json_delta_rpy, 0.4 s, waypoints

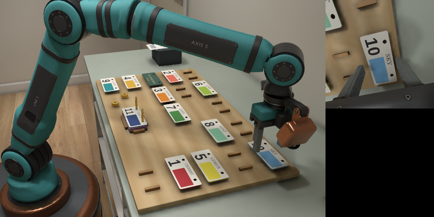R 863 -182 59, 0 1 -100, 92 40 0, 62. Camera 665 -916 565, -9 87 -49, 99 11 0

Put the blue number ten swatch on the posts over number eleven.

{"arm": {"position": {"x": 0.9, "y": 0.3, "z": -21.8}}}
